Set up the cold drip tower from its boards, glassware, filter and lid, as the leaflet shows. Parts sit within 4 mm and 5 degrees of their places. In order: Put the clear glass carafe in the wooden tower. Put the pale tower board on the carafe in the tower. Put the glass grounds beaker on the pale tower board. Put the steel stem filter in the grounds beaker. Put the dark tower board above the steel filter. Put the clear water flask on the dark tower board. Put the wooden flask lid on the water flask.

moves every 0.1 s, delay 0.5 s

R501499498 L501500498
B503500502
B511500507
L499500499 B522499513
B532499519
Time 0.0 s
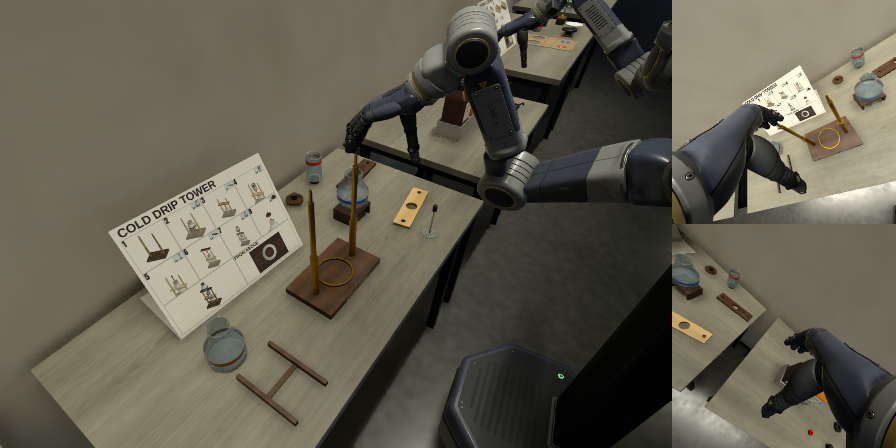C541 R626600553500600500411500546096t515488623i521606624m504606625r487607622l472604602e699593503 L522591405500600500589500454096t515512623i521394624m504394625r487393622l472396602e581604399

B540499525
B546499529
B550499531
R501498498 B551500531
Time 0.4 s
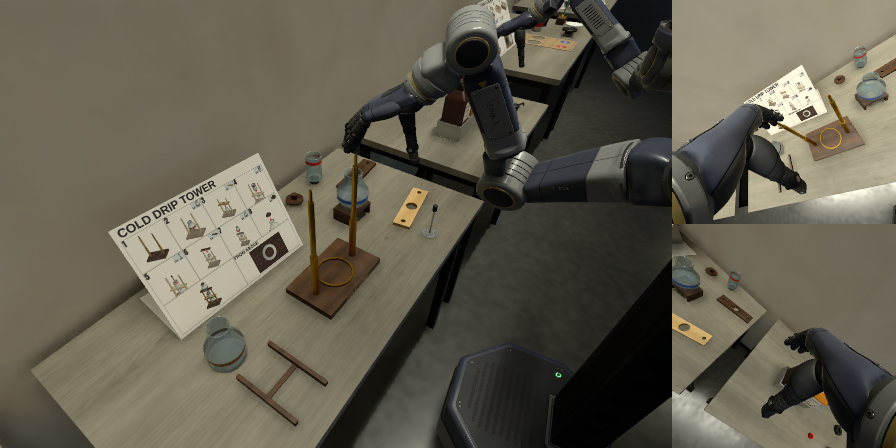C541 R620599553500600500410500544096t515488623i521606624m504606625r487607622l472604602e692593506 L519590403500600500590500456096t515512623i521394624m504394625r487393622l472396602e577604400

B550500530
B546500529
B540499525
B532499520
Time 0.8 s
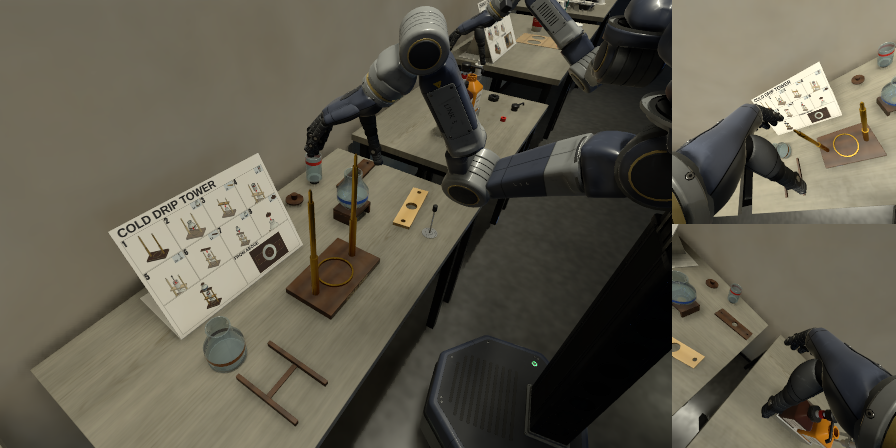C541 R587600559500600500407500537096t515488623i521606624m504606625r487607622l472604602e665593517 L499591401500600500593500463096t515512623i521394624m504394625r487393622l472396602e559604402

B523499514
B513500508
hold
hold
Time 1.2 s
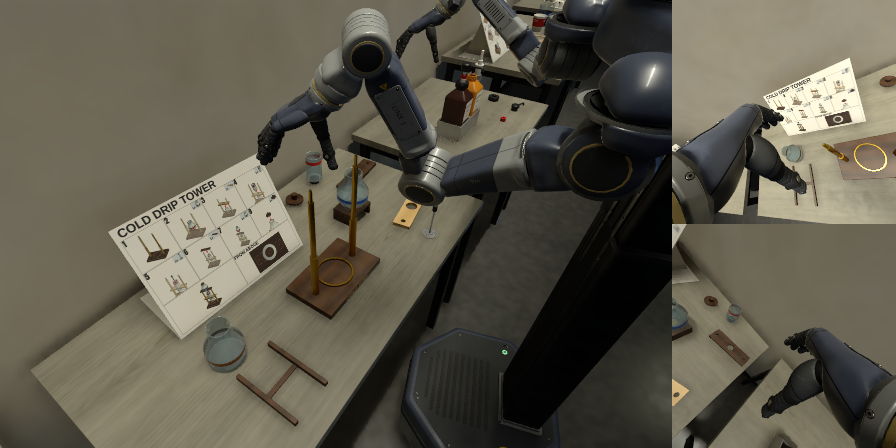C541 R554600561501600500404501528096t515488623i521606624m504606625r487607622l472604602e636593526 L479591396501600500596499471096t515512623i521394624m504394625r487393622l472396602e540604402

hold
R499500499
hold
hold
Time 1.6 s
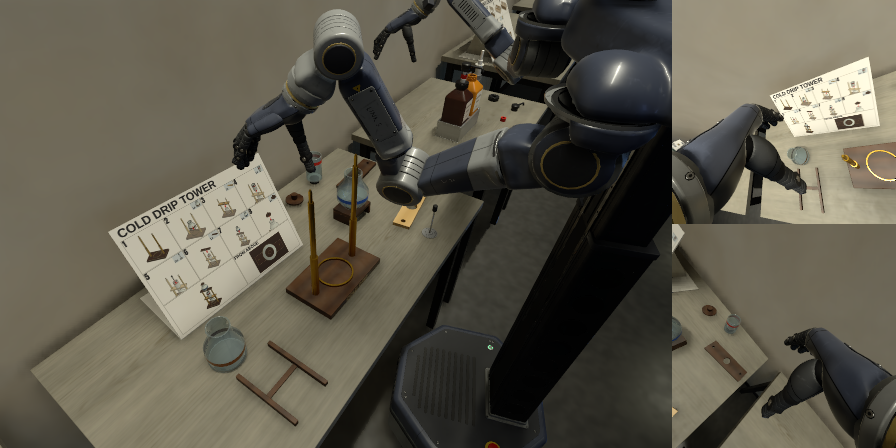C541 R544600562501600500403501526096t515488623i521606624m504606625r487607622l472604602e626593528 L474591394500600500597500474096t515512623i521394624m504394625r487393622l472396602e534604402

hold
hold
hold
hold
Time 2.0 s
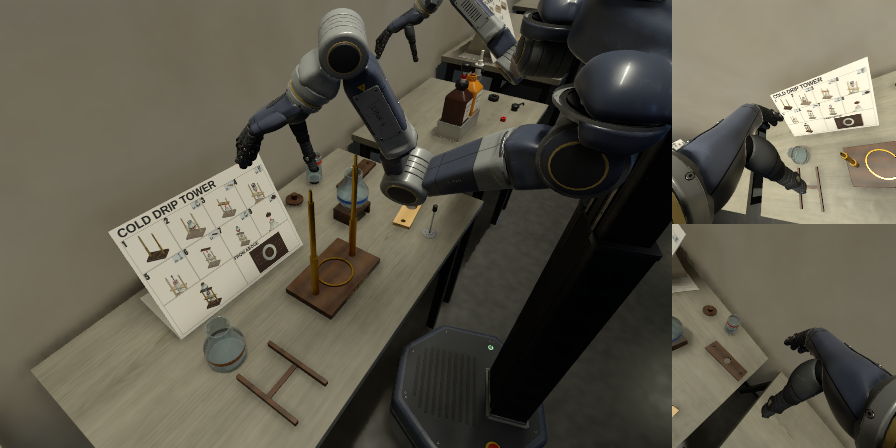C541 R544600561500600500403500526096t515488623i521606624m504606625r487607622l472604602e626593528 L474591394500600500597500474096t515512623i521394624m504394625r487393622l472396602e534604402

L496507496500501500500t500492501i500508501m500508500r500509500l500506503
L491516492500502500500t500489501i500512501m500512500r500512500l500509505
L486527486500504500500t500492501i500507501m500512500r500512500
L482536482500505500500t500495500i500504500m500505500r500505500l501505502
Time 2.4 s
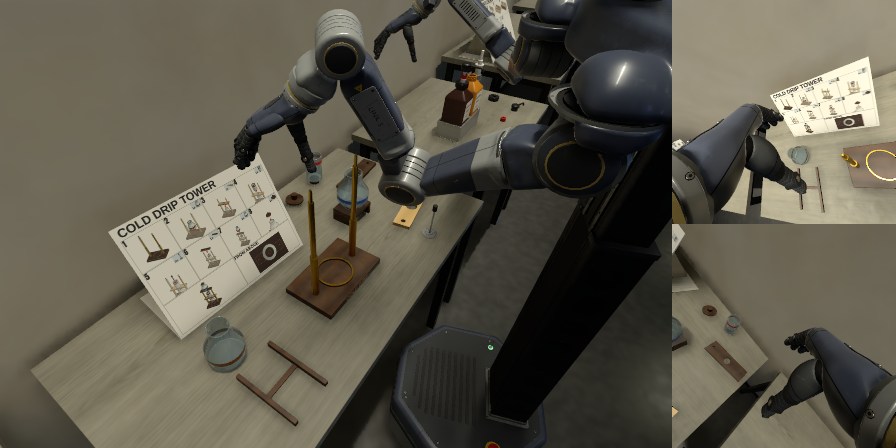C541 R544600561500600500403500526096t515488623i521606624m504606625r487607622l472604602e626593528 L474591394500600500597500474096t515512623i521394624m504394625r487393622l472396602e534604402

L479542480501506500500t500496500i500502500r500503500
L477544479501506501500t500486501i500508501m500502500
L476545479500506501500t500497500i500501500m500501500
L476546479500507501500t500488500i500505500m500505500
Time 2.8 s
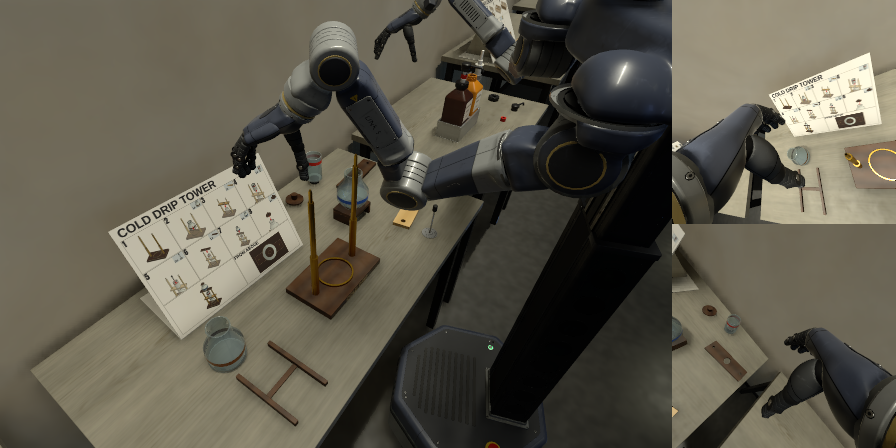C541 R544600562500600500403500526096t515488623i521606624m504606625r487607622l472604602e626593528 L470598391500600499596499471083t515502624i521405626m504405625r488404622l472403606e534608399

L476546479500507501500t500505499i500498499m500501500l500502501e500508486
L476545479500506501500
L477545480500506501500m500498500
L477545479500506501500l500499500
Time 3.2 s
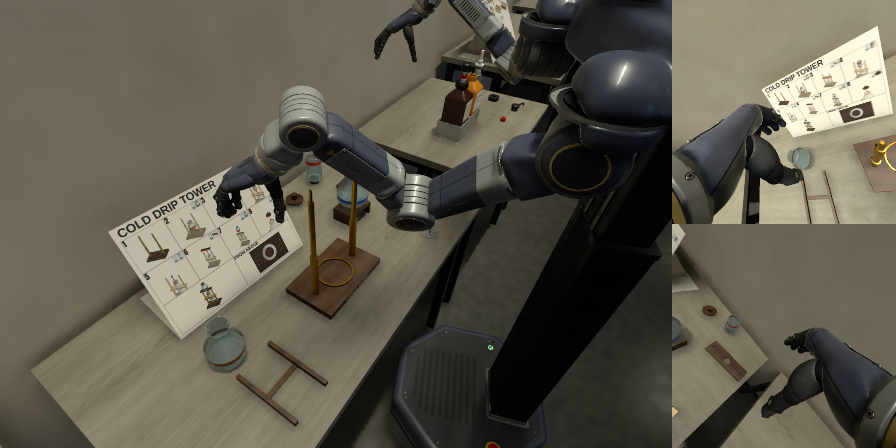C541 R544600561500600500403500526096t515488623i521606624m504606625r487607622l472604602e626593528 L460617383501600500593499462070t515493625i521410626m504407625r488407622l473406607e536615391

L476545479500507501500
L476545479500507501500
L480545482500506501500
L484542486500504501500
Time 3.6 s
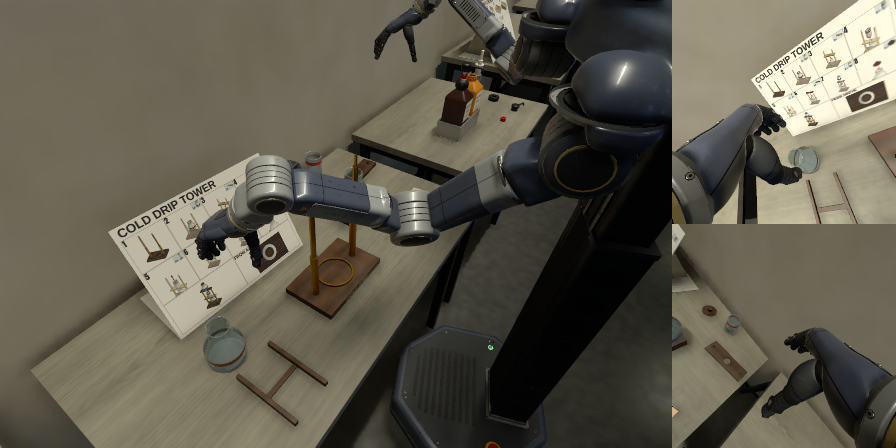C541 R544600561500600500403500526096t515488623i521606624m504606625r487607622l472604602e626593528 L450637374500600500588500453074t515497624i521408625m504408625r488407622l473407608e535618384

L491533492500502501500
L497522496
L500511499
hold
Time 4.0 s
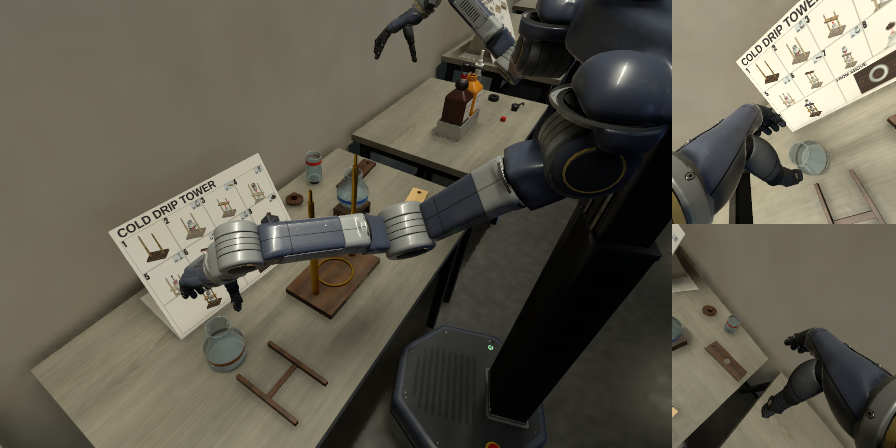C541 R544600561500600500403500526096t515488623i521606624m504606625r487607622l472604602e626593528 L440657366501600500583500445075t515498624i521408625m504408625r488407622l473406607e530617375

hold
hold
hold
hold
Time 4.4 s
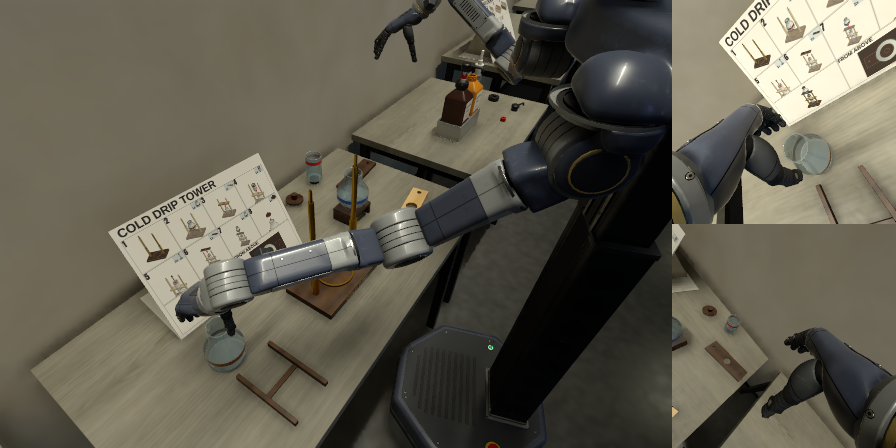C541 R544600561500600500403500526096t515488623i521606624m504606625r487607622l472604602e626593528 L437668364500600500582500443075t515498624i521408625m504408625r488407622l473406607e529617372

L501499498
hold
L501499498
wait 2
L500504501
L500509502500501500500
L500513501
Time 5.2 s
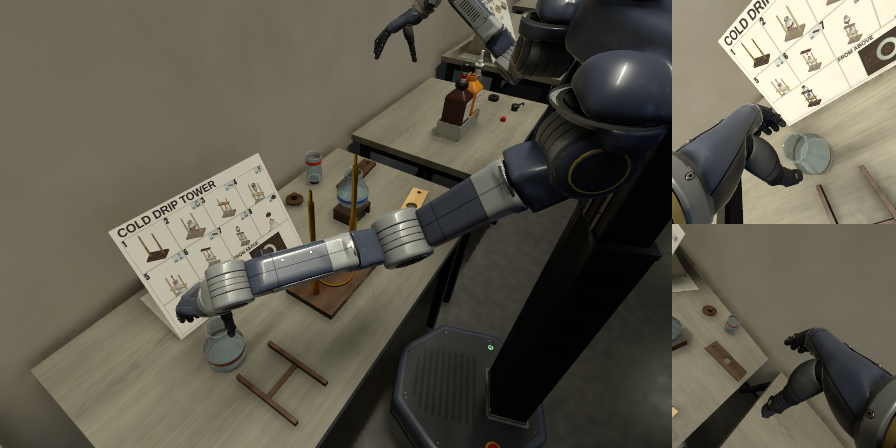C541 R544600561500600500403500526096t515488623i521606624m504606625r487607622l472604602e626593528 L437668364500600500582500443075t515498624i521408625m504408625r488407622l473406607e529617372

L500515500500500500500
L501514500
L501511499
L501506499
hold
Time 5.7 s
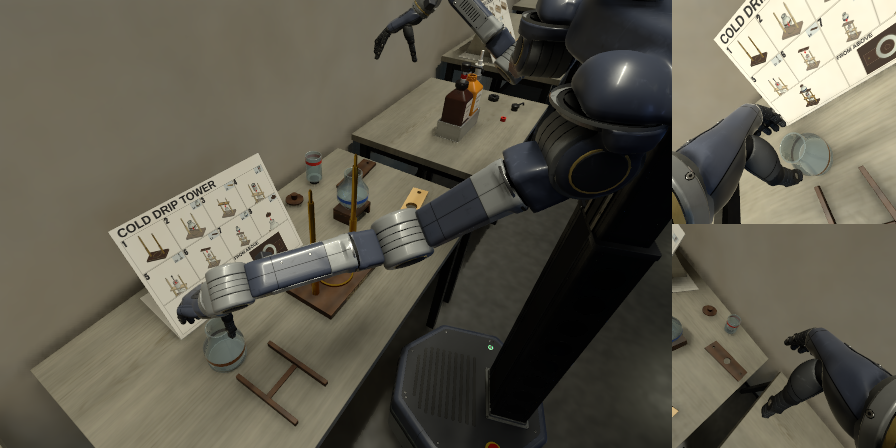C541 R544600561500600500403500526096t515488623i521606624m504606625r487607622l472604602e626593528 L437671365500600500582500443075t515498624i521408625m504408625r488407622l473406607e529617371

hold
hold
Lt501490500i500507500m500507500
Lt503480500i500514500m500511500
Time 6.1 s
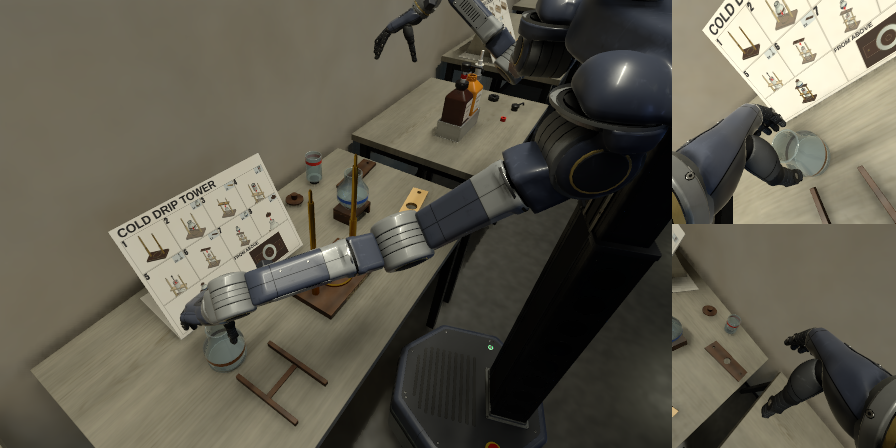C541 R544600561500600500403500526096t515488623i521606624m504606625r487607622l472604602e626593528 L437676365500600500582500443075t515498624i521408625m504408625r488407622l473406607e529617370

Lm500511500
Li500511500m500510500
Lt501490500i500510500m500509500
Lt501486499m500509500
Lt502483499i500509500m500510500
Lm500510499
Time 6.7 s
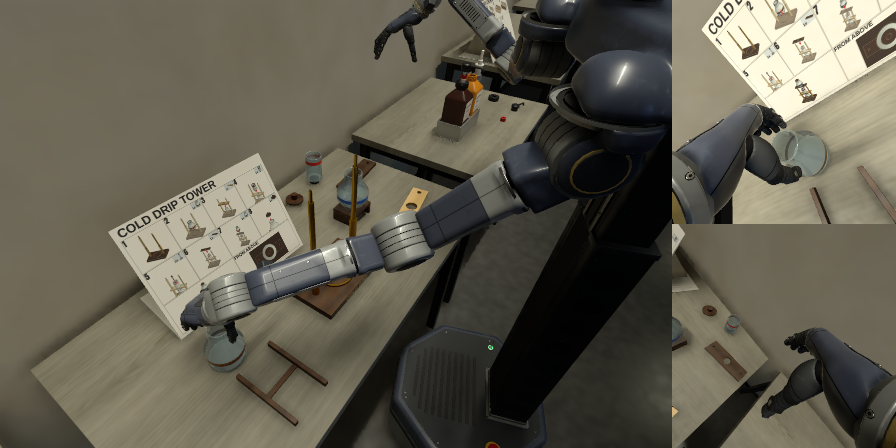C541 R544600561500600500403500526096t515488623i521606624m504606625r487607622l472604602e626593528 L437676365500600500582500443054t517486624i521417625m504415625r488407622l473406607e529617370

Lt501484498
hold
hold
L501494499e498497504
L501486499
